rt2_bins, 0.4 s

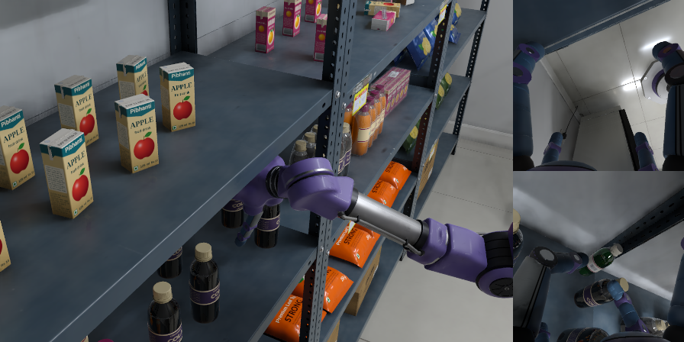R 724 -516 177, 69 -63 -37, -67 -74 0, 48, tips 0 -34 179, 146 0 158, 0 33 178, -146 0 158. L 736 258 29, 0 0 -100, 0 -100 0, 195, tips 0 110 179, 110 0 179, 0 -110 179, -110 0 179. Camera 579 504 800, 6 -86 -51, -100 -8 2

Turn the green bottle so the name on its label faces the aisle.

0 144 106 129 127 127 118 192 128 128 128 128 128 128 128 128 128 128 128 128 128 128 128 128 128 128 0 128 128 128 128 128 128 128 128 128 128 128 128
